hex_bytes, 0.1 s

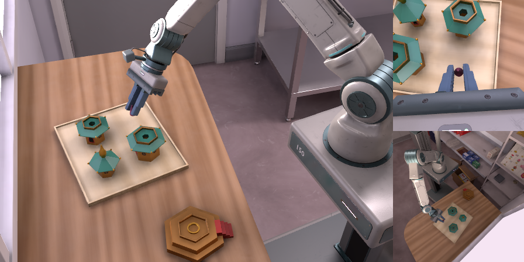R -180 921 1016, -44 82 -36, -63 0 78, 17. Camera 1805, 0 70 71, 100 1 0

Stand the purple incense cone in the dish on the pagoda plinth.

8837177887B67DA863E02
